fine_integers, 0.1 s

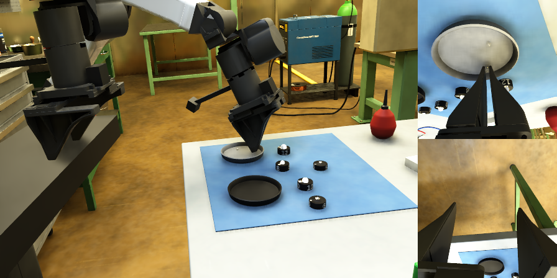R 245 -58 114, 5 0 -100, 6 100 0, 75. L 543 122 19, 39 -13 -91, 35 94 1, 5. Camera 522 -579 312, -9 93 -36, 99 7 -7
24474,-5837,11401,911,30864,-43,7500,54271,12179,1916,4793,26729,-897,497

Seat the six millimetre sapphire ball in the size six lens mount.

24499,-5825,11415,915,30872,-58,7500,54368,12149,2240,4806,26703,-899,358
